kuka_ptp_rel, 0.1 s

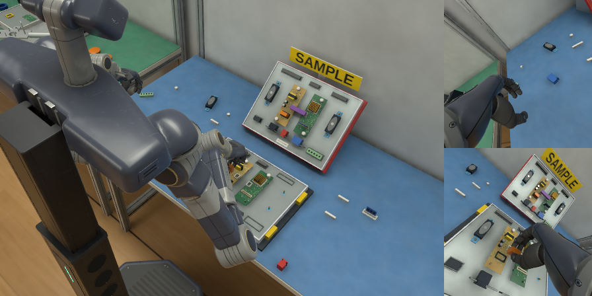R joints 68 30 -111 116 0 -78 51, 404 -109 926, 0 0 -100, 100 2 0, 8, tips 15 35 125, 24 58 126, 6 59 126, -10 42 56, -22 41 51. L joints 77 11 -42 108 20 -80 -18, 419 398 951, 0 0 -100, -98 -21 0, 40, tips 15 -19 124, 24 -74 125, 7 -74 125, -10 -40 66, -21 -39 59. Torso joints 688. Base. Camera -307 -677 1978, 52 44 -73, 65 -76 1

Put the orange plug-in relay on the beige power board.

R: PTP_REL {A1 0.90, A2 0.02, A3 -2.21, A4 -1.78, A5 -1.16, A6 2.04, A7 1.57}
R: GRIP(0.0)
L: GRIP(39.8)
